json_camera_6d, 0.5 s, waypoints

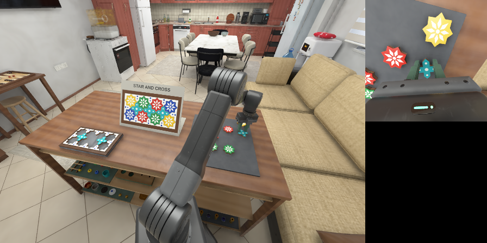R 376 50 878, 0 77 64, 100 -4 5, 34. Base. Camera 633, 0 -77 -64
{"arm": {"position": [0.376, 0.050, 0.878], "rotation": [-0.068, -0.642, 0.764, 0.998, -0.044, 0.053], "gripper": 0.034}, "base": [0.000, 0.000, 0.000]}

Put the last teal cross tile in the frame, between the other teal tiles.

{"arm": {"position": [0.375, 0.055, 0.882], "rotation": [-0.069, -0.642, 0.764, 0.998, -0.044, 0.053], "gripper": 0.009}, "base": [0.000, 0.000, 0.000]}
